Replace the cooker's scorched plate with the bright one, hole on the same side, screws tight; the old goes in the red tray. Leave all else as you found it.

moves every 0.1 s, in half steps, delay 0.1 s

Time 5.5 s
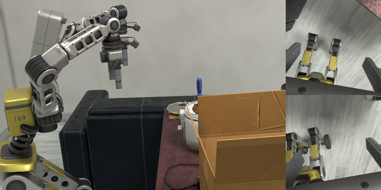C519 R465611612500600500527500404110e407585579 L467613695500600500527500404110e411584733

hold
R500496500 L500496500
R500488500e500488500 L500488500e500488500
R500476500e500474500 L500476500e499474502
R500464500e500462500 L500464500e499462502
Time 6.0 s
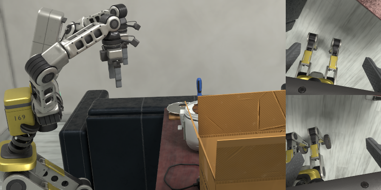C519 R465609612500600500527500404110e407584579 L467611695500600500527500404110e411583733

R500454500e499458502 L500454500e501458498
R500446500e501454504 L500446500e502458492
R500452500e501456503 L500450500e502460494
R500458500e500458500 L500458500e501460498
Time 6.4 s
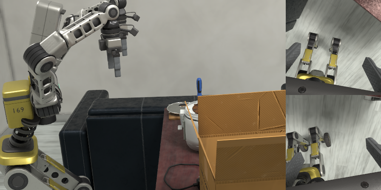C519 R465599612500600500527500404110e408575580 L467600695500600500527500404110e411574732

R500460500e500460500 L500460500e500460500
R500462500e501460498 L500462500e499460502
R500460500e501460498 L500462500e500458500
R500458500e500458500 L500460500e500458500
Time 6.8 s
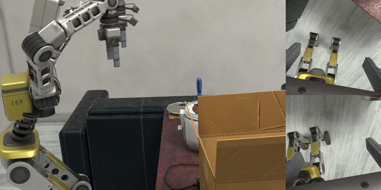C519 R465589612500600500527500404110e408564580 L467591695500600500527500404110e412563732

R500458500e500458500 L500458500e500458500
R500460500e500458500 L500458500e500458500
R500462500e501460498 L500460500e500458500
R500460500e500460500 L500460500e500460500
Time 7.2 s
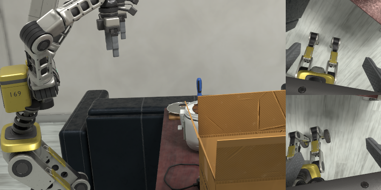C519 R465581612500600500527500404110e408557580 L467583695500600500527500404110e411557732

R500458500e500460500 L500460500e500460500
R500460500e500460500 L500460500e500460500
R500462500e500460500 L500460500e500460500
R500466500e499462497 L501466498e501460504
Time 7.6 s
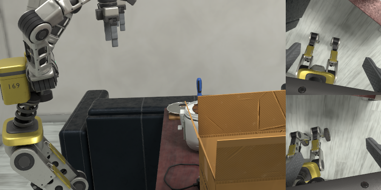C519 R465572612500600500527500404110e408549580 L467574695500600500527500404110e411548732

R500474500e498466493 L500476500e500460508
R500488500e499480496 L500488500e498476508
L500496500
hold
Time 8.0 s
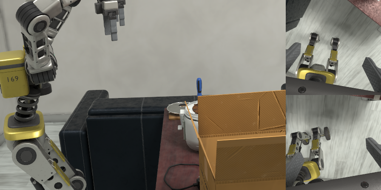C519 R465568612500600500527500404110e407542579 L467570695500600500527500404110e411540733

hold
hold
hold
B505500504
B515500512
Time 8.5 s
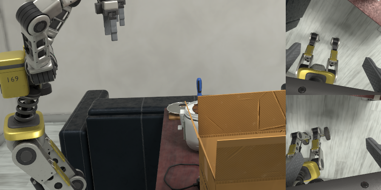C519 R465568612500600500528500404110e408542580 L467570695500600500528500404110e412540734

B529501523
B542501532
B553502540
R503500503 B559502545
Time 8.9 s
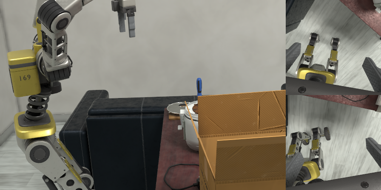C519 R483568624500600500534500406110e424542585 L478570707500600500535500406110e418540739

L501500503 B561503548
B560503547
B556502544
B549502538
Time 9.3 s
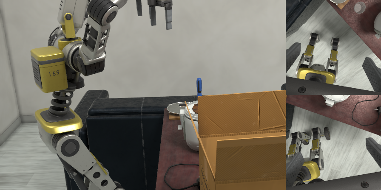C519 R514568650500600500547500412110e461542603 L498570731500600500548500412110e433540755

R499500497 B538501530
B525501520
B511500510
R495498494
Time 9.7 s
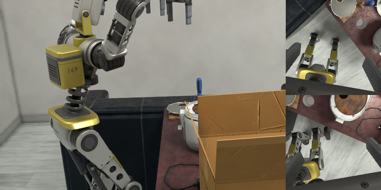C519 R530568667500600500554500416110e484542618 L507570747500600500555500416110e442540766

hold
hold
hold
hold
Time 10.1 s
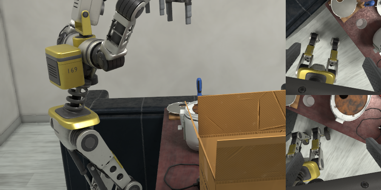C519 R529568666500600500554500416110e484542618 L507570746500600500555500416110e442540766

hold
hold
Re508506496
Re517514493
Re521518492
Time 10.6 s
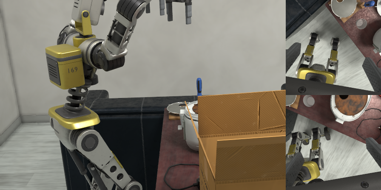C519 R529568666500600500554500416110e485542618 L507570746500600500555500416110e442540766

R502510494500506500500 L500490500
R507532483500516500500e510526476 L497468501
R511556470500526500500 L485458514
R517576459500536500500 L460464534
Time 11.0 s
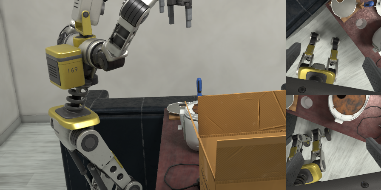C519 R530573664500600500548500412110e488547614 L506565747500600500555500416110e443541765

R518586455500542500500 L439476554
R519588453500544500500e512570449 L430488564e425474565
R519590452500544500500 L430496564e424480562
R520592450500542500500 L430498562e427490561
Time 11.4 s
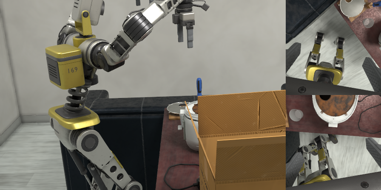C519 R534591654500600500518500402110e490559604 L493561758501600500555500416110e432536774

R519590452500542500500 L430498564e428498557
R521588454500544500500e493564469 L429500566e430502551
R520590456498544499500e478534476 L430500564e433508548
R520592456498546499500e469506484 L430500564e434512544
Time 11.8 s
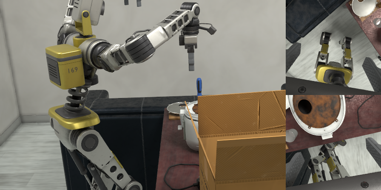C519 R540614643500600501482501402110e489577594 L476561774501600500555500416110e412536789

R520590471500550500500 L430502564
R522586503500556500500 L430508562
R522572536499554502500 L436520558
R520546565497542501500 L446534552e443530537
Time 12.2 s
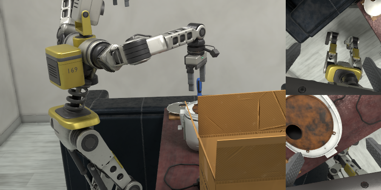C519 R544632643500600500445500416110e491579594 L461563787501600500555500416110e398541799

R515522578498532499500 L453542544
R510512574501526498500e582648538 L463546530
R508506563503522499500e571636556 L474548523
R508502563500518500500e560586563 L479546519e480538531
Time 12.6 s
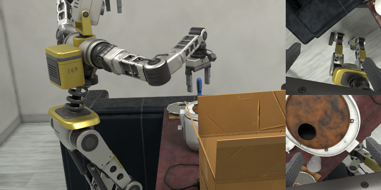C519 R547635658500600501429501429110e507606603 L453573794500600500554500416110e388548806

R507504573500520500500e554540561 L476554522e478548537
R510504589500524500500e555514565 L473568527e468552534
R511504598500526500500e555502572 L468578528
R512504602500528500500e553500579 L468582530
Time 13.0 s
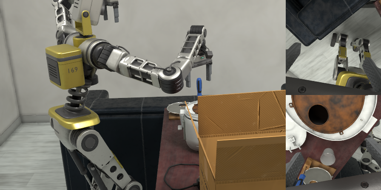C519 R548636673500600500420500440110e516611613 L448585799500600500555500416110e384556812

R512504604500530500500e546494579 L468584530
R512504604500530500500e541482578 L468584530e464576527
R512504604503528499500e535472576 L466582529e464582522
R512506604503528499500e529470576 L466582529
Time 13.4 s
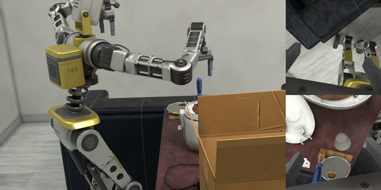C519 R551637696500600499409499459110e527609631 L441603805500600500555500416110e375571817

R510506604500530500500e524462579 L468582530
R512506604500530500500e519456586 L468582530
R512504602503530499500e512462588 L468582530
R512504602503530499500 L468582530
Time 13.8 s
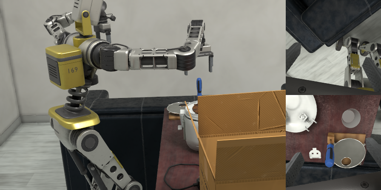C519 R554638721500600499401500483110e533599654 L433623813500600500555500416110e365591818

R511506598503528499500 L468580530
R509508586500528500500 L468578528
R506510567500522500500 L474566523e467540479
R505516544 L480548517e478522483
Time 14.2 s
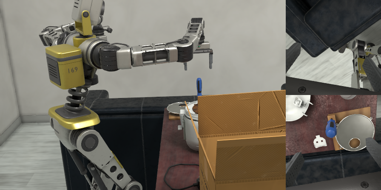C519 R555639738500600499400500502110e532598670 L427638818500600500555500416110e359602815

R503518524503502499500 L488528511e485510489
hold
R501502503
L500500500
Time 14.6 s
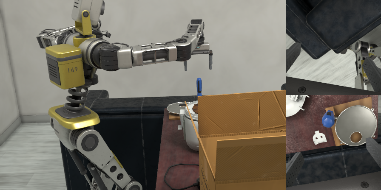C519 R556641743500600500400500504110e531599676 L425644820500600500555500416110e355605813

R500500500
R498508487499500502460
R499522464496500501460
R499544449496500501460
R498570451496500501485
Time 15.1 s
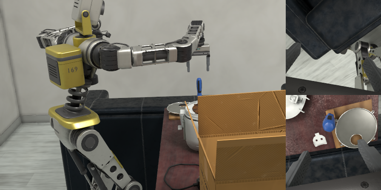C519 R556643739500600499400500504070e532600673 L425644820500600500555500416110e355605813

R498578466
R499572483
R500558494
R501544498
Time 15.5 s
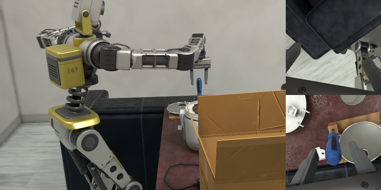C519 R556659732500600497400500504055e532607665 L425644820500600500555500416110e355605813

R500528500
hold
hold
hold
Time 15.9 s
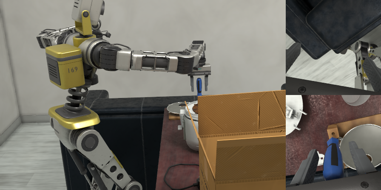C519 R556665732500600497400500504055e532610665 L425644820500600500555500416110e355605813

R500500500498500499460
R498500499498500499460
R498500499500500500463
R500500500
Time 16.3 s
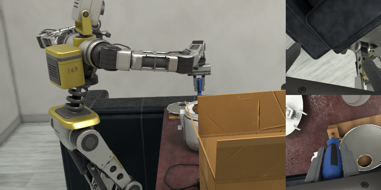C519 R555665732500600496400500504024e532610665 L425644820500600500555500416110e355605813

hold
hold
hold
R499482502
R499462502
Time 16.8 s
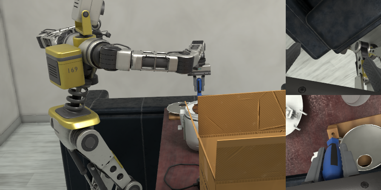C519 R556665732500600496400500504024e532610665 L425644820500600500555500416110e355605813

R499440502
R501426503
R500430500
R501446498
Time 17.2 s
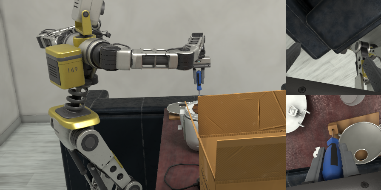C519 R556654732500600497400500504024e532605666 L425644820500600500555500416110e355605813

R501472498
R500490500
hold
hold
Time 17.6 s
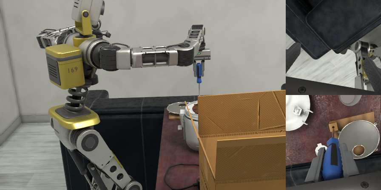C519 R556646732500600496400500504024e533602666 L425644820500600500555500416110e355605813

R496474501502500501500
R491448503506504500500
R474438504504524499500
R456442507502546501500e499462496
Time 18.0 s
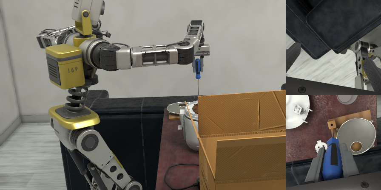C519 R553638732500600499401500512024e533598665 L425644820500600500555500416110e355605813

R441440509502562501500e498442493
R432440508500572500500e495446494
R428442509500576500500e492444504
R425446512500578500500e490446505
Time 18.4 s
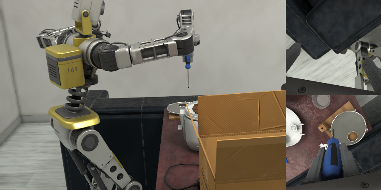C519 R541627734500600500415500552024e532589664 L425644820500600500555500416110e355605813

R425450512500578500500e490454512
R426456510499576502500e490460513
R428462509499574502500e484450510
R432466508500570500500e482448511
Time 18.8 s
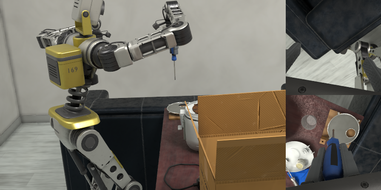C519 R525616736500600500456500590024e530579666 L425644820500600500555500416110e355605813

R448472507500556500500
R463480505499540502500
R480490502499522502500
hold
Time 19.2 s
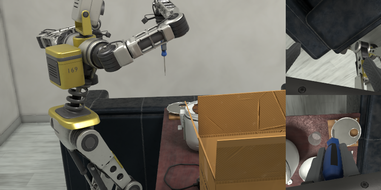C519 R514611737500600500492500600024e527571668 L425644820500600500555500416110e355605813

hold
hold
B497500500
B489500499
B478500498
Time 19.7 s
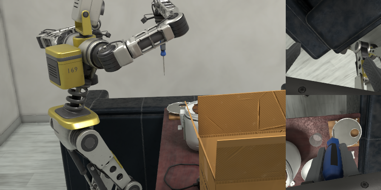C519 R514611737499600499493501600024e527571668 L424644820500600500555500416110e355605812

B466500497
B456500497
B447500496
B441500495
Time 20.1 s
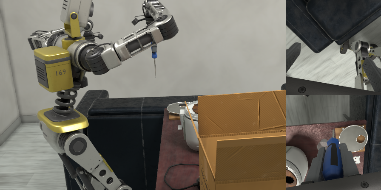C519 R501611728499600499494501600024e515571660 L412644811500600500554500416110e344605806

B437501495
B434501495
R499500502 L500500500 B434500495
B436500495
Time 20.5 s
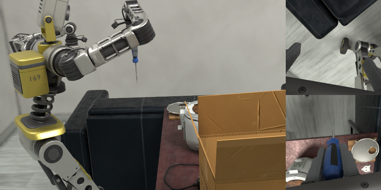C519 R474611710500600500495500600024e486571640 L387644794500600500552500415110e317605789

B440500495
B446500495
B455500496
B464500497
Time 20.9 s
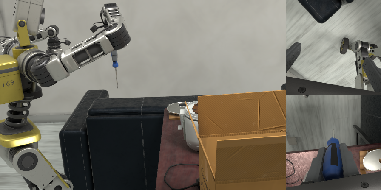C519 R456611697500600500497500600024e469571629 L370644783500600500551500414110e302605779

B475500498
B486500499
B496500498
B501500490
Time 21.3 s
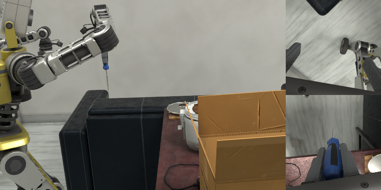C519 R448611691500600500497500600024e458571622 L363644778500600500551500414110e293605774

B502500478
R501500498 B502500465
B502500454
R501500498 L503500499 B503500444
